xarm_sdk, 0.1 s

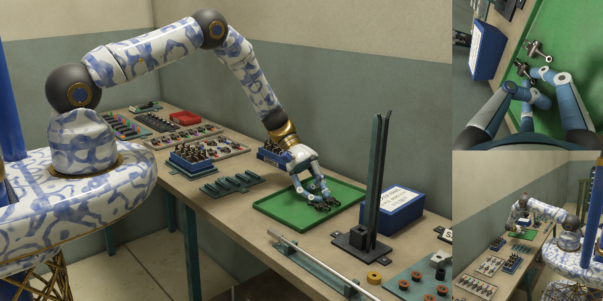R 576 -237 20, -1 -77 -64, -1 64 -77, 22, tips 0 29 102, 13 6 145, -13 5 145. Base. Camera -178 -898 539, 53 77 -37, 81 -58 -4
arm.set_servo_cartesian([575.8, -237.0, 19.7, -129.9, -0.7, -180.0])
arm.set_gripper_position(130)
arm.move_thumb(0.0, 28.5, 102.2)
arm.move_index(13.1, 5.7, 145.5)
arm.move_middle(-12.8, 5.3, 145.4)
base.move(0.0, 0.0, 0.0)

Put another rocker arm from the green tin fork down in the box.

arm.set_servo_cartesian([575.7, -237.4, 16.4, -130.0, -0.7, -179.9])
arm.set_gripper_position(142)
arm.move_thumb(0.0, 28.2, 102.0)
arm.move_index(13.1, 8.7, 147.5)
arm.move_middle(-13.8, 9.3, 147.4)
base.move(0.0, 0.2, 0.0)
